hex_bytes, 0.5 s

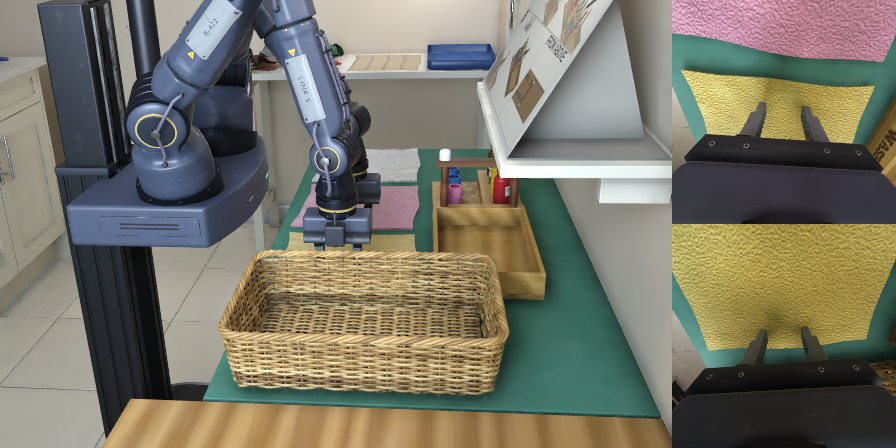R -15 589 1167, 0 100 0, 99 0 -12, 48. L 10 590 1348, 0 100 0, 99 0 -13, 50. Base. Camera 611, -1 39 92, 100 4 0

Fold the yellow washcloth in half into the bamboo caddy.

8007F98548008008008F78077E584E8008008008C0800800800
